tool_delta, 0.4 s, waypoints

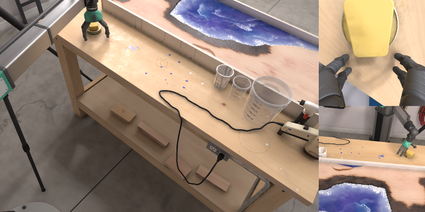R -276 929 1206, 6 99 -16, 94 0 33, 106, tips 19 -61 146, 18 61 147, -18 61 147, -18 -61 147. Camera 1870, 7 79 61, 100 -9 0

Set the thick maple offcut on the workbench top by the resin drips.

R340498515488479455501t500500500i500500500m500500500r500500500
